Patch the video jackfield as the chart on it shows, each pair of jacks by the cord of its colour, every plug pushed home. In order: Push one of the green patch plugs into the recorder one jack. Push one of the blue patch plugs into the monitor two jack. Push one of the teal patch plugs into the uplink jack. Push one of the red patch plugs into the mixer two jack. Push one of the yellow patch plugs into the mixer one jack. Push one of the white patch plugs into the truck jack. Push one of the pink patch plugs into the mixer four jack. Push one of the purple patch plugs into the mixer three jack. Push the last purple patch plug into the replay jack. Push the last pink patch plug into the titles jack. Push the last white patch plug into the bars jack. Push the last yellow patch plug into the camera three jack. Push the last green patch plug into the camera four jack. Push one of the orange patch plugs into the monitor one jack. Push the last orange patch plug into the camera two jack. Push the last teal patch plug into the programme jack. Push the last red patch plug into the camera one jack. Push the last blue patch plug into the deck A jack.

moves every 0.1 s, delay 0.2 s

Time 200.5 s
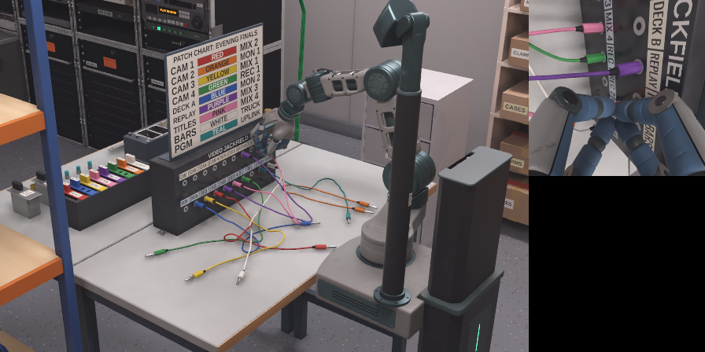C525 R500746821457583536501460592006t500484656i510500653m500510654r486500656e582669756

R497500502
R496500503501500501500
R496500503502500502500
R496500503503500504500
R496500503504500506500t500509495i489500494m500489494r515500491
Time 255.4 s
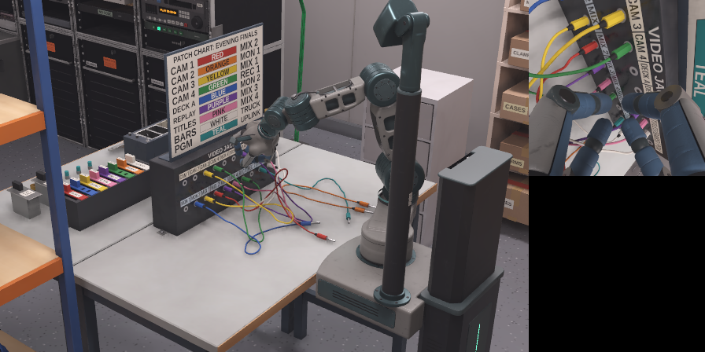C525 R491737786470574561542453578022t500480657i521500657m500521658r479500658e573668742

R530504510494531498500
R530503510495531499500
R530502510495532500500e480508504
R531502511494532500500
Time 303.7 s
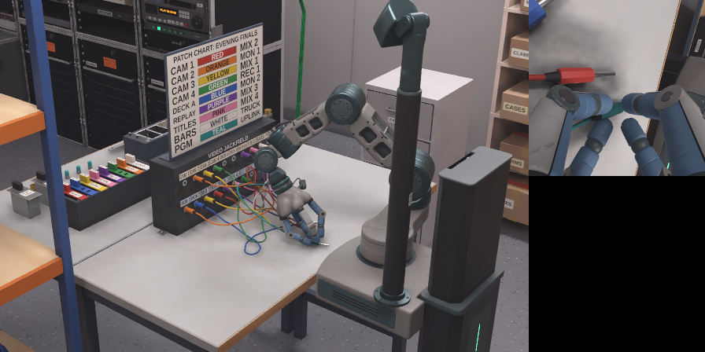C525 R536784749552581473520458411019t500480657i519500657m500519658r480500657e556686756

Rt500512494i483500490m500483490r519500490
Rt500520489i473500482m500472481r530500482
Rt500521488i474500482m500474481r531500480
Rt500521488i476500483m500476482r531500479
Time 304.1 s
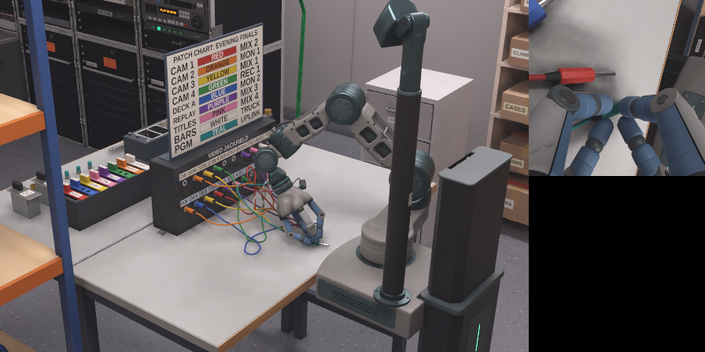C525 R536784749552581473520458411009t500482656i511500654m500510654r483500656e555686756

hold
hold
hold
hold
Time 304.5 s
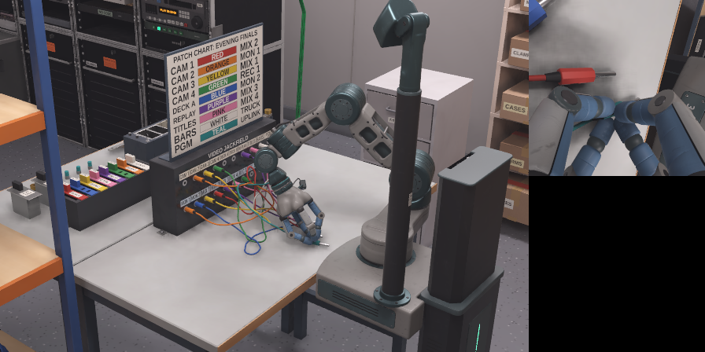C525 R536784749552581473520458411004t500485655i509500653m500508653r486500655e556686756

hold
R500497500
R500493500
R501484500501501500500
R501477500502503500500
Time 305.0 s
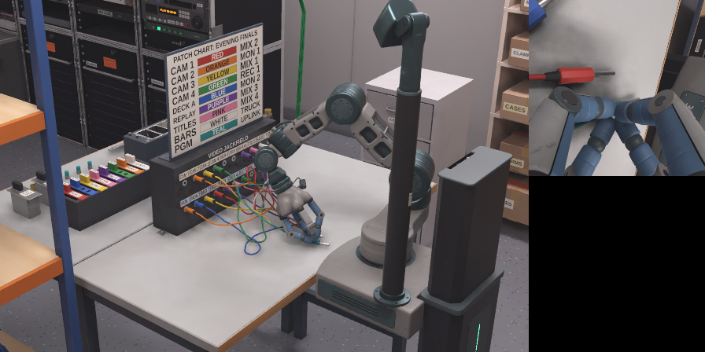C525 R536783749552581473520458411004t500485655i509500653m500508653r486500655e556685756

R500470503504508501500
R500466507506513501500
R499464513508518502500
R499463517509522502500
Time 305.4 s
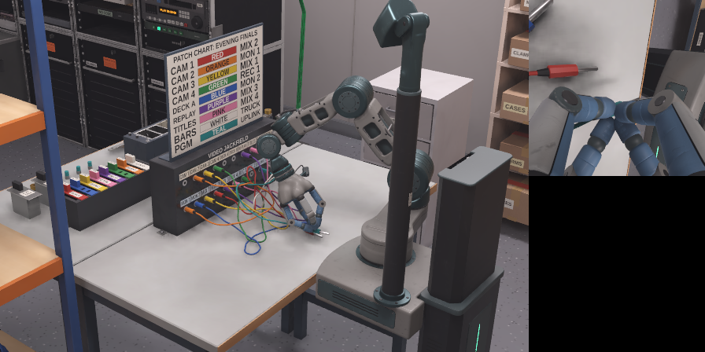C525 R536769750547584473508466406004t500485655i509500653m500508653r486500655e563678756

R499463520510523502500
R499464521510524502500
R499467521509525502500
R499470522508525502500
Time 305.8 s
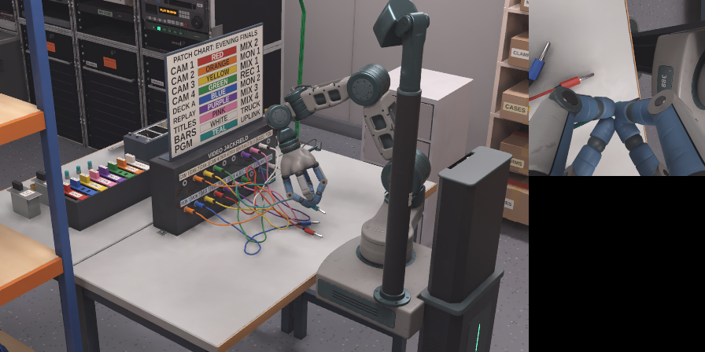C525 R535755758535589472480478404004t500485655i509500653m500508653r486500655e573671757

R499474523508526502500
R498478524509528502500
R498482524508529502500
R498485525507530502500
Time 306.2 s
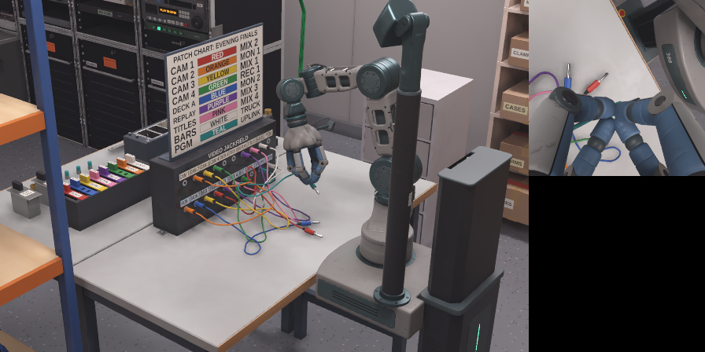C525 R534744767520594473445488417004t500485655i509500653m500508653r486500655e578666755

R498489525507530503500
R499491525507530503500
R499493525507530504500
R498495525506530504500
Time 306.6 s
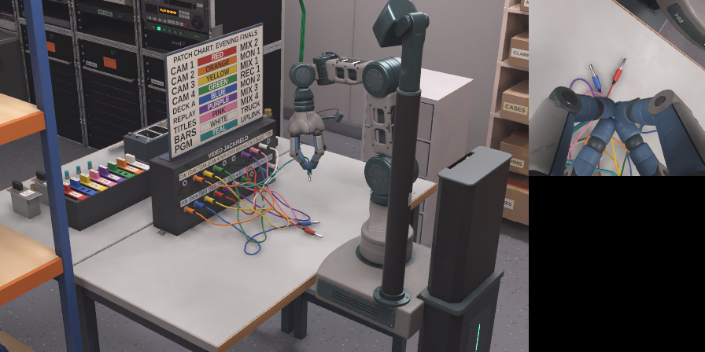C525 R533739778505597477415492448004t500485655i509500653m500508653r486500655e582665753

R498496525505531504500
R498498525505531505500
R498499525505531506500e513500494
R499499525504531506500
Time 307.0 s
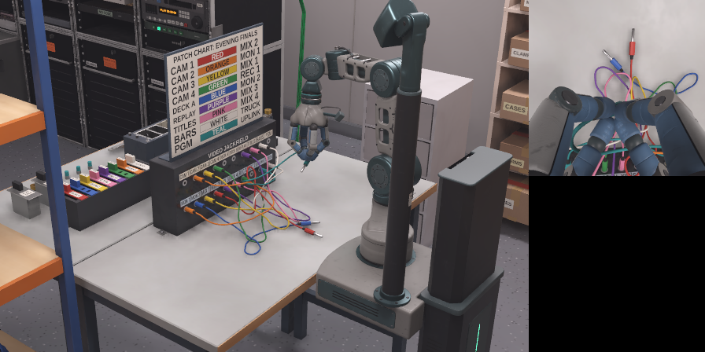C525 R532738789491599485401489490004t500485655i509500653m500508653r486500655e586665751

R499499525503531507500
R498500524503531507500
R498501524502530507500
R498501525502530508500
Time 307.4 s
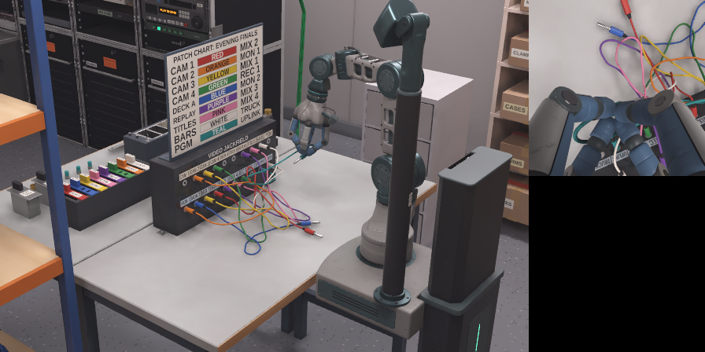C525 R530738800478597497408480534004t500485655i509500653m500508653r486500655e590665749

R498501525502531509500
R498500524501530510500
R498501524500530510500
R498502525500530511500
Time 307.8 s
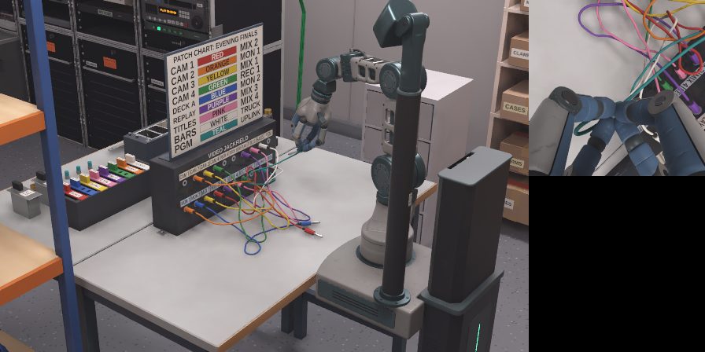C525 R529738811467594511435469570004t500485655i509500653m500508653r486500655e591665747

R497503525501529512500
R496503526500528512500
R492506526500525511500
R488510526500521510500
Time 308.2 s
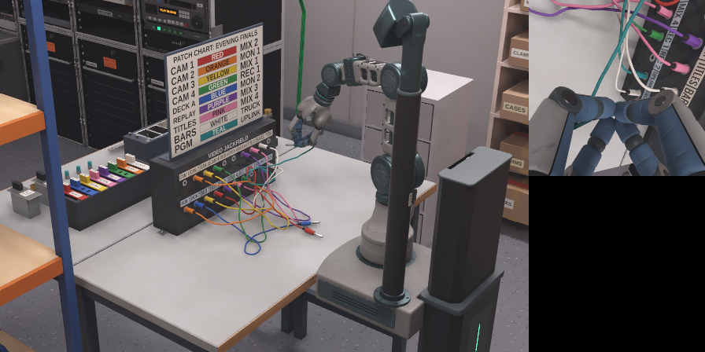C525 R528739822460588526476462589004t500485655i509500653m500508653r486500655e591665747

R484513523500514507500
R482515519500507503500
R483513514
R488509508
